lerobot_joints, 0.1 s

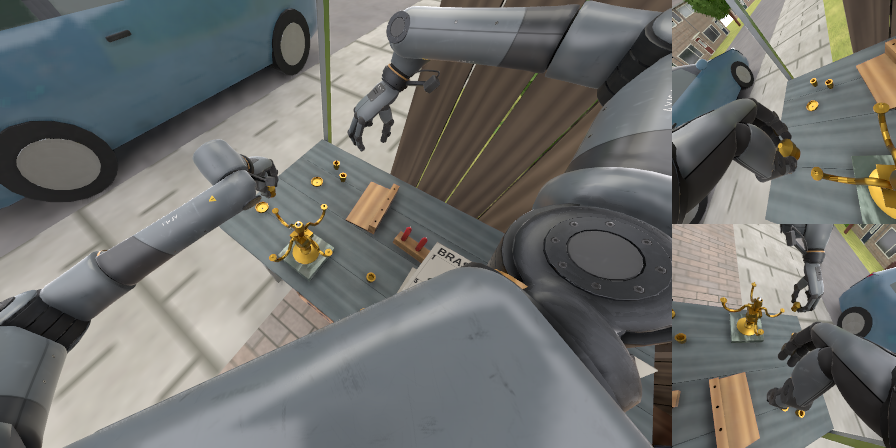R joints 81 87 -84 98 129 -66 -60, 539 -313 346, -7 -13 -99, 17 98 -14, 46, tips 17 15 124, 26 78 125, 6 78 125, -13 40 67. L joints 48 38 -61 106 34 -65 45, 574 -13 248, 0 0 -100, -86 51 0, 23, tips 17 -28 123, 25 -68 124, 6 -67 124, -14 -43 56. Torso joints 752. Base. Head -23 59. Camera 113 -26 751, 47 -20 -86, -39 -92 0
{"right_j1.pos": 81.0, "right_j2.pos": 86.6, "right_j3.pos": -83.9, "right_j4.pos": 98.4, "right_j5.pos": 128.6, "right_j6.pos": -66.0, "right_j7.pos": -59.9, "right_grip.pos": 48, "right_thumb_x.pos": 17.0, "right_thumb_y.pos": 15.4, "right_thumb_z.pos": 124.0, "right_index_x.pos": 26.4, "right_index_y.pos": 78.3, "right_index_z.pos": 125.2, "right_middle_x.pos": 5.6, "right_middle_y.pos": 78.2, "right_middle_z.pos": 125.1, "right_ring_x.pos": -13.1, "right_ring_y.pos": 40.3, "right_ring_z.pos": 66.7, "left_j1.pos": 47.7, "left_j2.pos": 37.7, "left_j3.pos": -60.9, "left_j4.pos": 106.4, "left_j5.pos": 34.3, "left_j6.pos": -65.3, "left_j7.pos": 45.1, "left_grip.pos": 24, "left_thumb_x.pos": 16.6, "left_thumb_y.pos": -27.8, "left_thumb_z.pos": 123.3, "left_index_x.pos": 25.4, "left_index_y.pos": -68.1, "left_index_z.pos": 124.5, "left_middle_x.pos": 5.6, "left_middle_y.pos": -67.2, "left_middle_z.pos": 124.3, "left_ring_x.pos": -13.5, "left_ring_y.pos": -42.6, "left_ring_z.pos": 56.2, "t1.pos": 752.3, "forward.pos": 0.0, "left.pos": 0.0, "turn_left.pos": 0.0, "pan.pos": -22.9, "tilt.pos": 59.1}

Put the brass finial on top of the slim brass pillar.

{"right_j1.pos": 81.1, "right_j2.pos": 86.6, "right_j3.pos": -83.9, "right_j4.pos": 98.6, "right_j5.pos": 128.5, "right_j6.pos": -65.9, "right_j7.pos": -59.8, "right_grip.pos": 48, "right_thumb_x.pos": 16.9, "right_thumb_y.pos": 15.7, "right_thumb_z.pos": 124.0, "right_index_x.pos": 26.6, "right_index_y.pos": 78.5, "right_index_z.pos": 125.2, "right_middle_x.pos": 5.6, "right_middle_y.pos": 77.9, "right_middle_z.pos": 125.0, "right_ring_x.pos": -13.1, "right_ring_y.pos": 40.2, "right_ring_z.pos": 66.8, "left_j1.pos": 47.2, "left_j2.pos": 36.8, "left_j3.pos": -61.3, "left_j4.pos": 114.7, "left_j5.pos": 31.6, "left_j6.pos": -72.7, "left_j7.pos": 50.5, "left_grip.pos": 9, "left_thumb_x.pos": 17.5, "left_thumb_y.pos": -37.0, "left_thumb_z.pos": 120.9, "left_index_x.pos": 25.5, "left_index_y.pos": -63.0, "left_index_z.pos": 123.3, "left_middle_x.pos": 5.6, "left_middle_y.pos": -62.9, "left_middle_z.pos": 122.7, "left_ring_x.pos": -13.4, "left_ring_y.pos": -42.5, "left_ring_z.pos": 56.4, "t1.pos": 752.2, "forward.pos": 0.0, "left.pos": 0.0, "turn_left.pos": 0.0, "pan.pos": -22.9, "tilt.pos": 59.1}
